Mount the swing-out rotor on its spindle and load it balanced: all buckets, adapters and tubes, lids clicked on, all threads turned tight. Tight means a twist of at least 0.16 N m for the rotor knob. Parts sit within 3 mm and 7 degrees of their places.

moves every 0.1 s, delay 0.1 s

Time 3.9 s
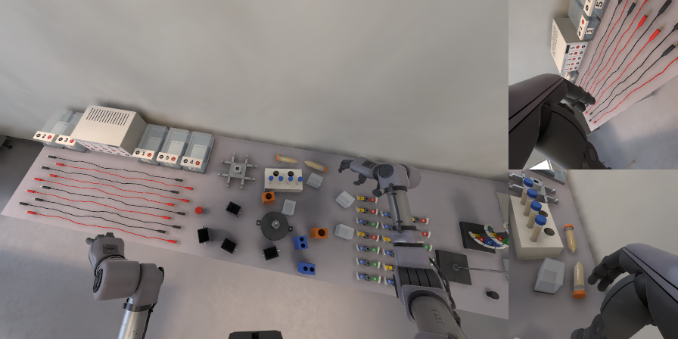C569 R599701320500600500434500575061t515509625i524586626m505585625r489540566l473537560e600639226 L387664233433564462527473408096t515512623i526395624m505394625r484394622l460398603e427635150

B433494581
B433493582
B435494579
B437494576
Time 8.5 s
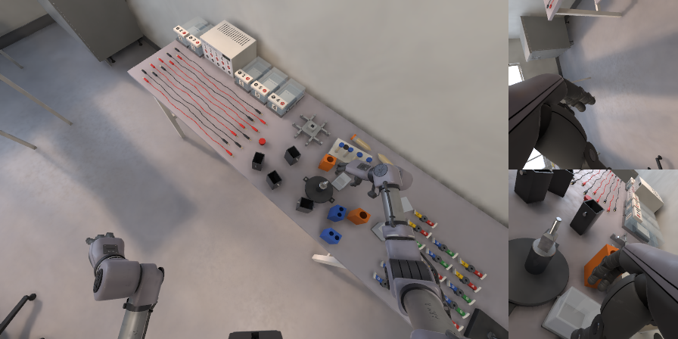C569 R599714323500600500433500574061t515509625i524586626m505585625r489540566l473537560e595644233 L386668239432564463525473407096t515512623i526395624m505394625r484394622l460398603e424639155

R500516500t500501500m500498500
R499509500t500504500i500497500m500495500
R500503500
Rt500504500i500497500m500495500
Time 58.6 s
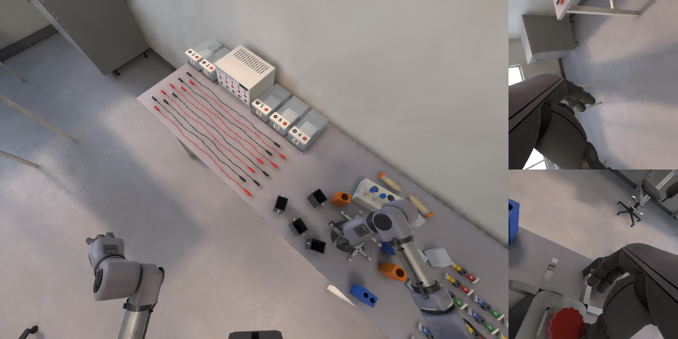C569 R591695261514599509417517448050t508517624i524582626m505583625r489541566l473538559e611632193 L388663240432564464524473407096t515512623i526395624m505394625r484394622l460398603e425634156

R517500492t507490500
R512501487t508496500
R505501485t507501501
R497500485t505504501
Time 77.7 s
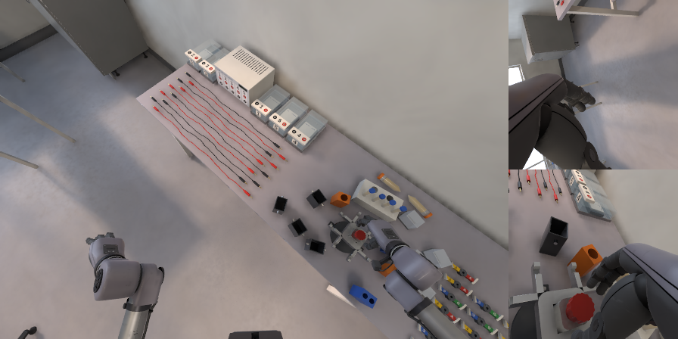C569 R602693261501600498494502600065t514498623i523578625m505579625r489540566l473538560e623606168 L388664240432564464524473407096t515512623i526395624m505394625r484394622l460398603e425635156

R502503499500469500500t502510502m500496500
R501501499500483500500t503511502m500495500
Rt502506501m500495500
Rt501506500i500500501m500498500
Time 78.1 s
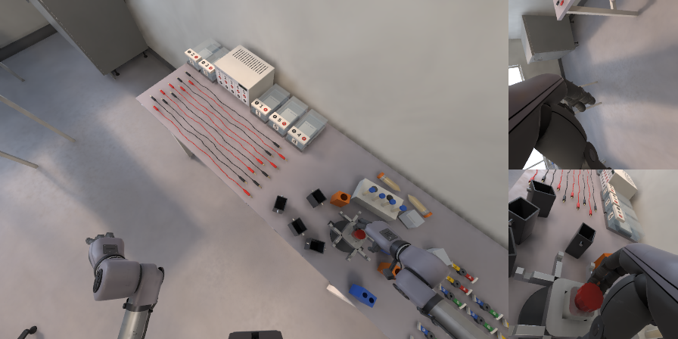C569 R602695260501600499460501592062t514500624i523579625m505575625r489540566l473538560e630599175 L388663240432564464524473407096t515512623i526395624m505394625r484394622l460398603e425634156

Rt500506500i500500501m500500499
Rt500505500i500499500m500501500
Rt500506500i500499499
Rt500506500
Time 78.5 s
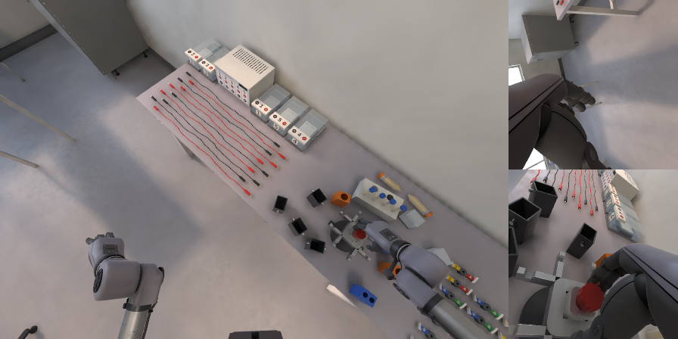C569 R602695260501600499460502592056t515507624i523580626m505576625r489540566l473538560e630599175 L388663240432564464524473407096t515512623i526395624m505394625r484394622l460398603e425634156

Rt500506500
Rt500506500
Rt500505500i500500501
Rt500505500
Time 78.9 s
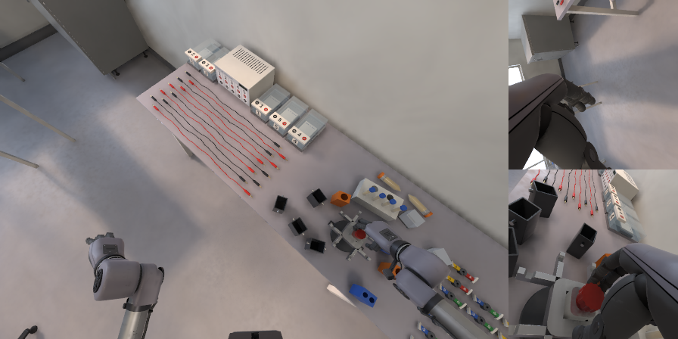C569 R602695260501600499460502592049t515514624i523580625m505576626r489540566l473538560e630599175 L388663240432564464524473407096t515512623i526395624m505394625r484394622l460398603e425634156

Rt500505500
Rt500504500
Rt500504500i500500499
Rt500504500
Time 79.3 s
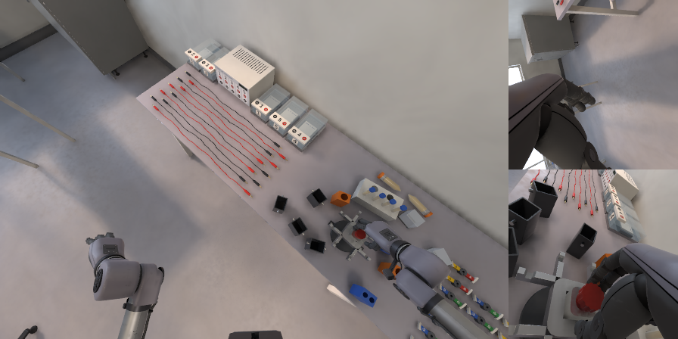C569 R602695260501600499460502592043t515520624i523580626m505576626r489540566l473538560e630599175 L388663240432564464524473407096t515512623i526395624m505394625r484394622l460398603e425634156

hold
Rt500504500
hold
Rt500503500
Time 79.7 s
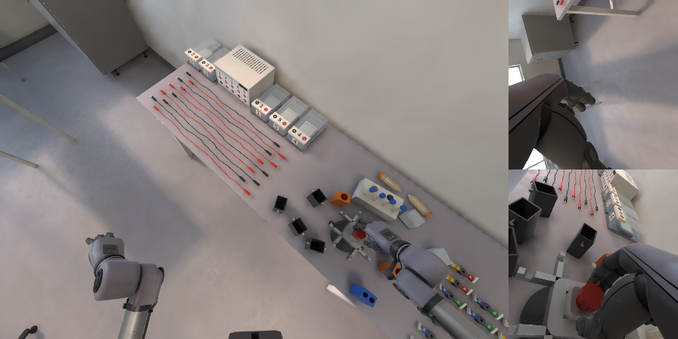C569 R602695260501600499460502592039t515524624i524580625m505576626r489540566l473538560e630599175 L388663240432564464524473407096t515512623i526395624m505394625r484394622l460398603e425634156

Rt500503500
Rt500503500
Rt500503500
Rt500503500
Rt500503500
Rt499503500
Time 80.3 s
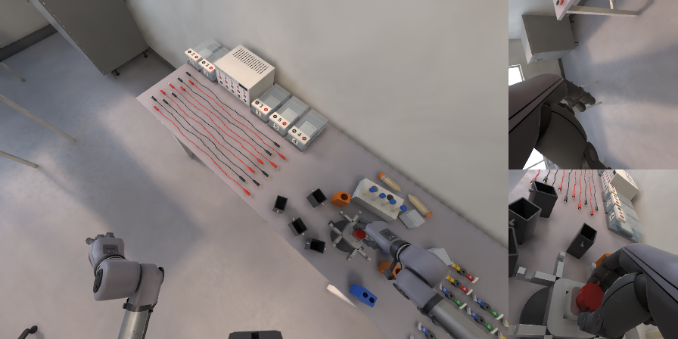C569 R602695260501600499460502592033t516530624i524580625m505576626r489540566l473538560e630599175 L388663240432564464524473407096t515512623i526395624m505394625r484394622l460398603e425634156

hold
Rt500503500
Rt500503500
Rt501506498i500496500m500495499
Rt502517493i499490499m500490497r500500497l500500498
Rt503526488i499485498m500485495
R500500500500506500500t504530486i499483497m500483494r500500497l500500497
R500500500500515500500r500500497
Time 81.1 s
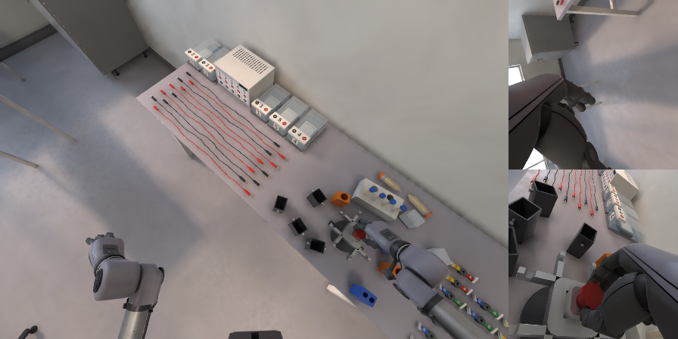C569 R602695260501600499460502592027t515534623i523579625m505575625r489540564l473538558e630599175 L388663240432564464524473407096t515512623i526395624m505394625r484394622l460398603e425634156

R500500500500522500500t505531485i499482497m500483494l500500498
R501500500500524500500t507535481i498480496m500480493r500500497l500500498
R501500501500519499500t510539478i498478495m500478492r500501497l500500498
R501499501t511540477i498476495m500478492l500501498
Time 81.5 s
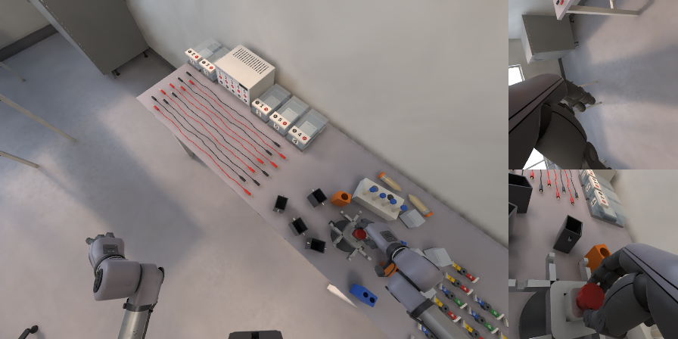C569 R602695260500600498485502599025t511535623i523578625m505574624r489540560l473538555e623605169 L388663240432564464524473407096t515512623i526395624m505394625r484394622l460398603e425634156

Ri498476494m500481493r500501498l500501498
Rr500501498l500501498
Rt511537479i498477494m500483493
Rt505519492i499489498m500491497
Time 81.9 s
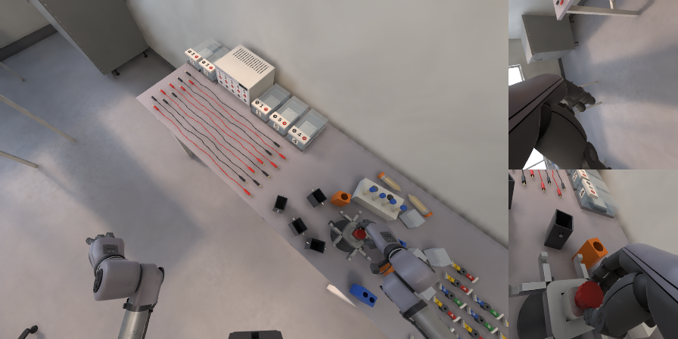C569 R602695260501600498494502600022t512537623i523577625m505571624r488542557l473539552e620608167 L388663240432564464524473407096t515512623i526395624m505394625r484394622l460398603e425634156

Rt499500500i500500501m500499500r500499501l500500501
Rt500499500i500501500m500501500
hold
Rt501501499i500501499
Rt500500499i500502500m500501500
Rt501496500i500505500m500506500r500500501l500499501
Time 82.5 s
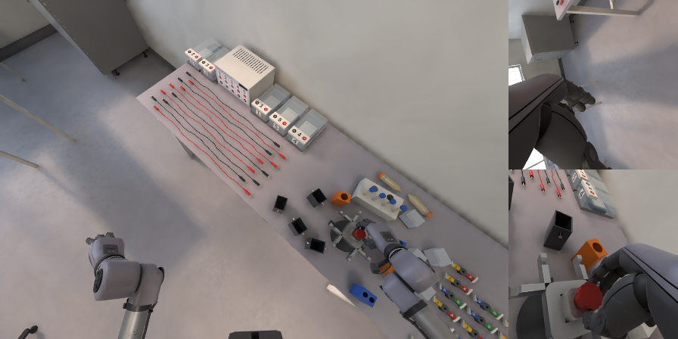C569 R602695260501600498494502600028t511533623i523579625m505573624r488541558l473539553e620608167 L388663240432564464524473407096t515512623i526395624m505394625r484394622l460398603e425634156

Rt503485501i501507500m500511500r500499505l500499503
Rt504482501m500508501r500499506l500499504
Rt503487501i500502500m500503501r500500506l500500504
Rt501495500i500499500m500499500l500500503
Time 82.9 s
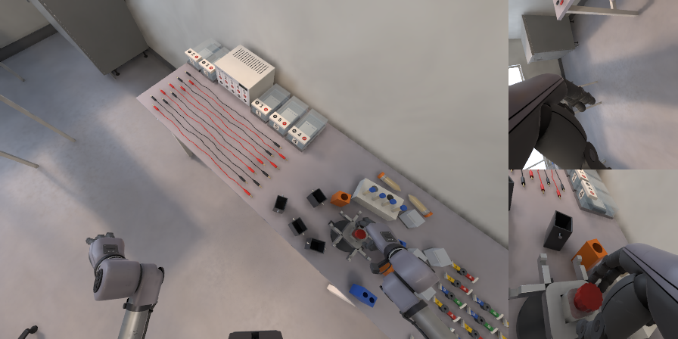C569 R602695260501600498494502600051t514518624i524586625m505582625r489540563l473538557e620608167 L388663240432564464524473407096t515512623i526395624m505394625r484394622l460398603e425634156

Ri500497500m500497500r500500502l500500502
Ri500497500m500497500
Ri500497500
Ri500497500
Ri500497500m500499500
R498499502500488501500i500497500
